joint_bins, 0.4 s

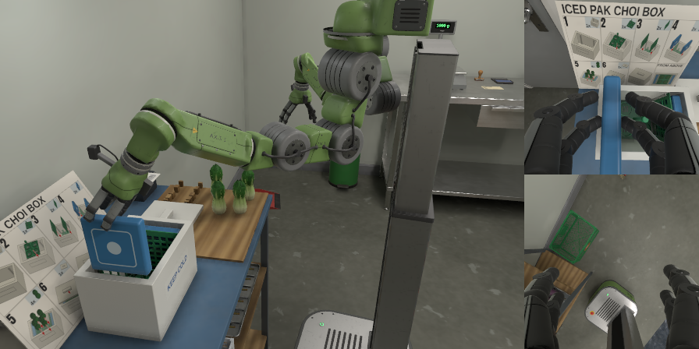R joints 46 -32 89 58 131 133 -135, 361 -484 187, 10 -11 -99, -77 -64 -1, 126, tips 18 -74 147, 18 74 147, -18 74 147, -18 -74 147. L joints 53 9 77 31 61 -112 87, 515 602 311, 56 7 -82, 12 -99 1, 33, tips 18 24 147, 18 -24 147, -18 -18 147, -18 19 147. Torso joints 814. Base. Camera -26 1199 759, 28 -86 -44, -95 -31 -1

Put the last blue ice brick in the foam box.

128 128 128 128 128 128 128 255 128 128 128 128 128 128 128 128 128 128 128 128 129 121 120 133 122 141 117 67 128 128 128 128 128 128 128 128 128 128 128 128 128 128 128 128
